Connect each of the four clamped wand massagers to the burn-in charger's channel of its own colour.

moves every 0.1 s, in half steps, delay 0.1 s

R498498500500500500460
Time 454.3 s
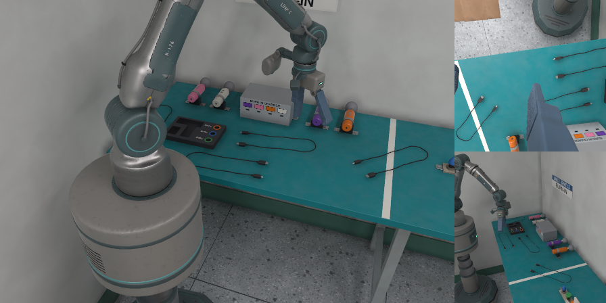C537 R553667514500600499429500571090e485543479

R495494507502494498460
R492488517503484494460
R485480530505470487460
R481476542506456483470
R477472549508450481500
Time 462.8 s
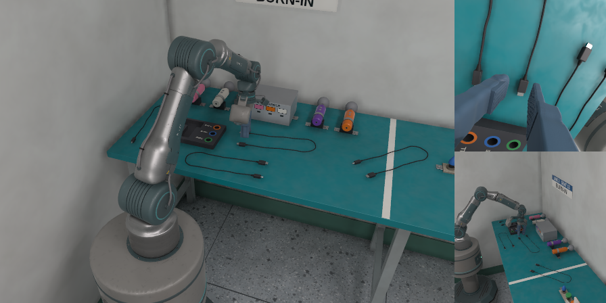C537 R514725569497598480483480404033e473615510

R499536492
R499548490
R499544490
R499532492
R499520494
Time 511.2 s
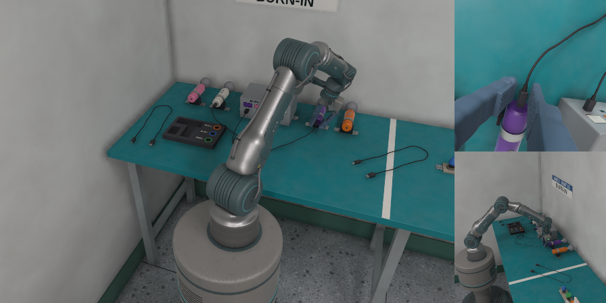C537 R584726590472596510410471534021e547620518

hold
R503476488502498498500
R505454475505496491511
R514446464514490476500
R522454459522482461500
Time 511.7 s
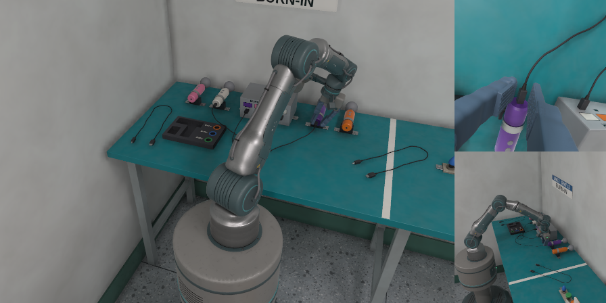C537 R585719586479597513407476529027e542614512

R525464457525474451500
R528472459522472447500
R532478460518470448500
R534480460514468448500
R536482458508464449500
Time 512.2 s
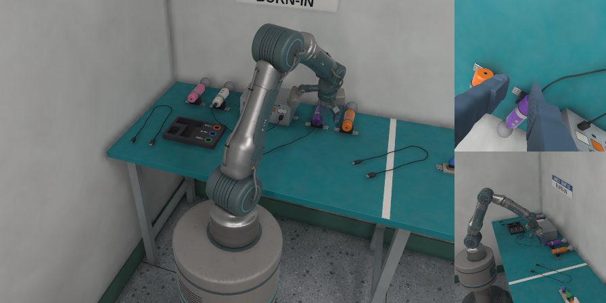C537 R593712575517593532402517502032e528601494

R535482456504462449500
R535486454497460454500
R537488450489458459500
R539492447480456464500
R538494446474456469500
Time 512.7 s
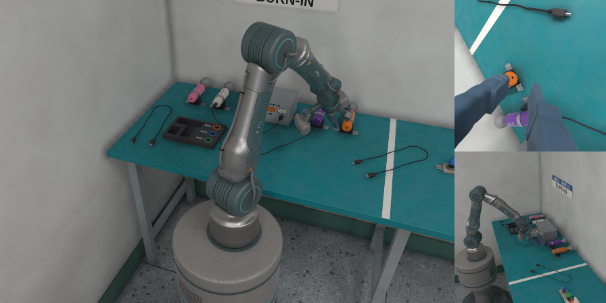C537 R603709563538584539422552465032e523597485

R538498446471456473500
R538498446469454475500
R538502446469454475500
R538502446469454475500
R536506446467454477500
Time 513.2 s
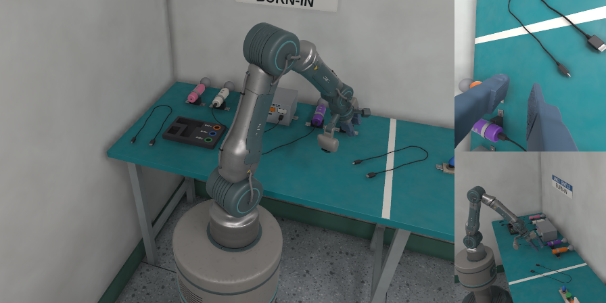C537 R613710549542584534459551425032e525597482

R537508448464454482500
R535510448460454488500
R533512450457456497500
R529516451456458505500
R527516453455460513500
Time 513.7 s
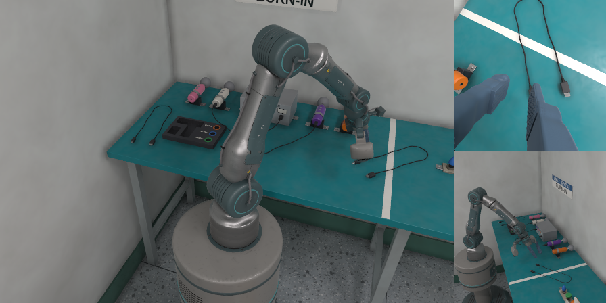C537 R621713538538590522496526403032e529598482

R523518455454462519500
R521520457454464523500
R520526460454466525500
R518530462457470527500
R513532470468478522500
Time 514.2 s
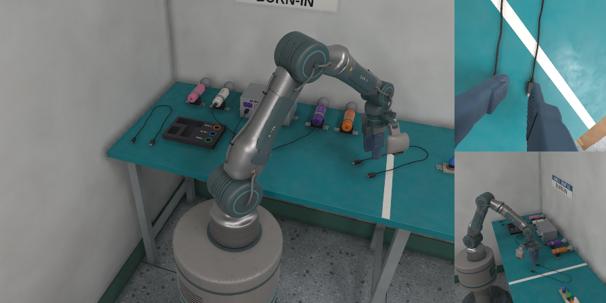C537 R627719526516598492529488405032e544605489

R506530481479486514500
R501516490
R498504498
hold
hold
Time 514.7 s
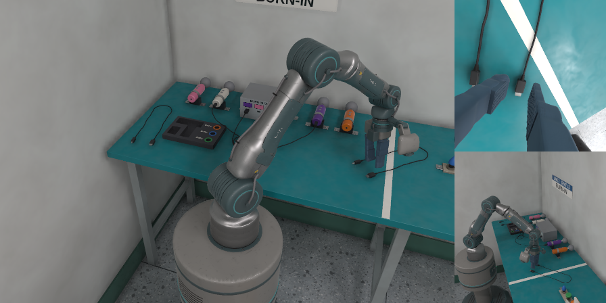C537 R629724523508598481538479410032e553611494

hold
hold
hold
R496498500
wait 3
R498516498500500500491
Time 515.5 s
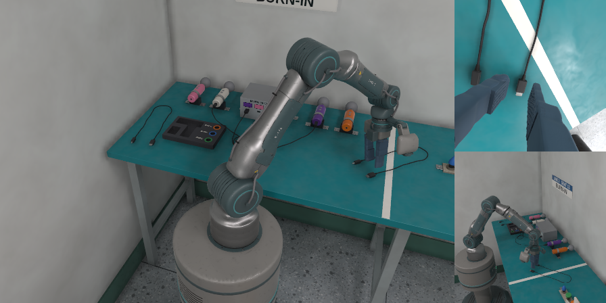C537 R629724523508598481538479410032e553611494

R500536496
R502550496
R501546494
R499534494
R500518496
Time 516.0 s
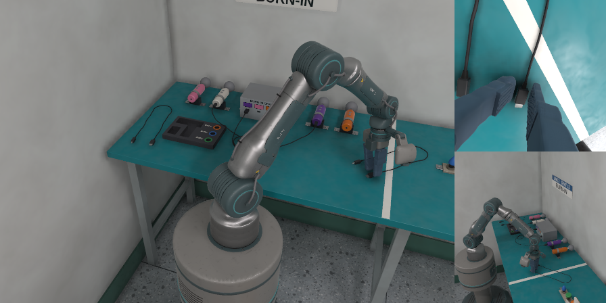C537 R629735522508598481538479410023e557615496

R498506498
hold
hold
R498500498500500500477
hold
hold
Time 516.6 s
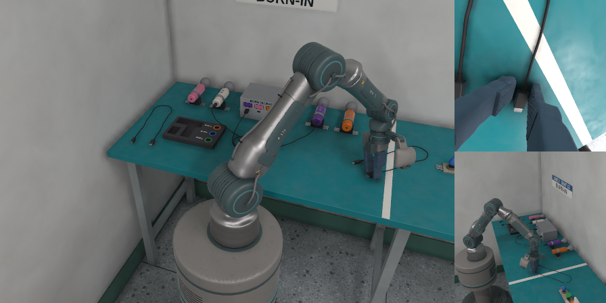C537 R629736522508598481538480410016e557615496

hold
hold
hold
R496472500
R492444505504502496500
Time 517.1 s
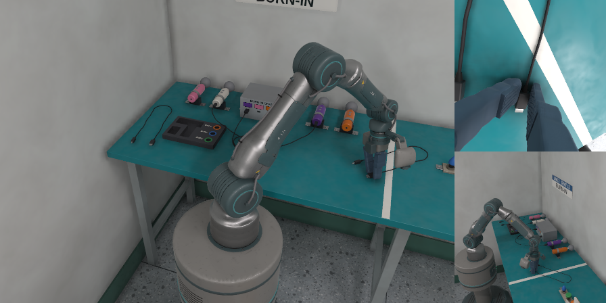C537 R629735522508598481538480410015e557614496

R480422516515512488500
R467422528528520481500
R460430537536526476500
R454444539540530476500
R450458544542532479500
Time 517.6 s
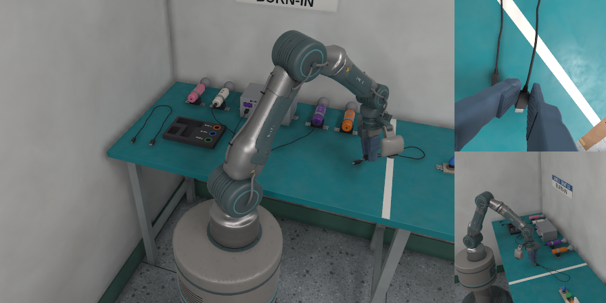C537 R621717529523597502518498402015e538602486

R448464544542532481500
R447468546543532487500
R443472547543534491500
R439476549542536497500
R437478551541536504500
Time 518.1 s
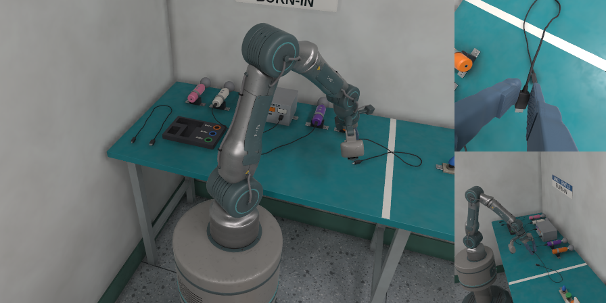C537 R609710540538589526492531405015e523596479

R433482552535536510500
R429486552532536517500
R427488554529536523500
R429490554527536527500
R427494554527536529500
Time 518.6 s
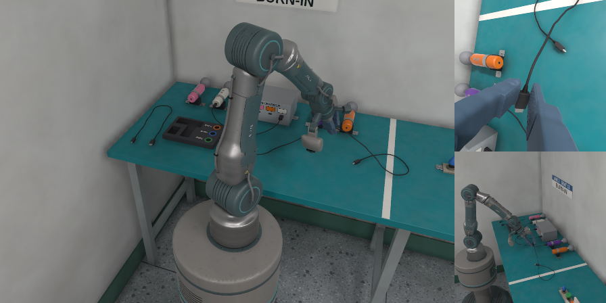C537 R592707554539584538457553427015e513594476

R427496552525536529500
R427498554523536530500
R427500554522536532500
R427504554520538532500
R427506554518538534500
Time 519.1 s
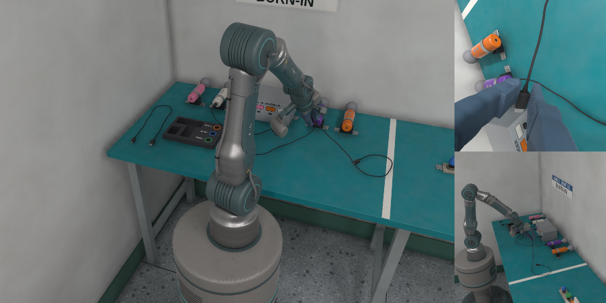C537 R572707569531584544420548463015e510594477

R427510554512536537500
R429512552506534540500
R433514550499534542500
R435516545491534543500
R436518543485532544500
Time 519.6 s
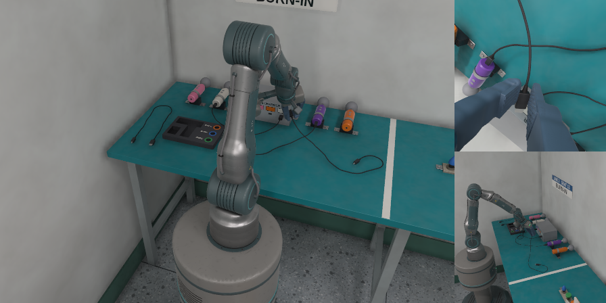C537 R556710581517590540403521492015e511595484

R438520543481532544500
R442524543477530543500
R446530540475530543500
R448538540472528541500
R454542539472524537500
